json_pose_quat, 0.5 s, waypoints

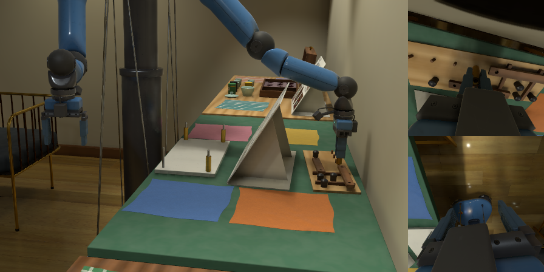R 528 -141 953, 0 0 -100, 0 -100 0, 94. L 303 718 859, 0 1 -100, 99 -12 0, 17. Base. Camera 1902 249 1338, -97 1 -26, 0 100 2
{"right": {"position": [0.528, -0.141, 0.953], "rotation": [0.000, 1.000, 0.000, 0.000], "gripper": 0.094}, "left": {"position": [0.303, 0.718, 0.859], "rotation": [0.004, -0.748, -0.663, -0.002], "gripper": 0.017}, "base": [0.000, 0.000, 0.000]}

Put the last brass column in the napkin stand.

{"right": {"position": [0.527, -0.142, 0.953]}, "left": {"position": [0.335, 0.660, 1.004], "rotation": [0.029, -0.825, -0.562, -0.058], "gripper": 0.000}}
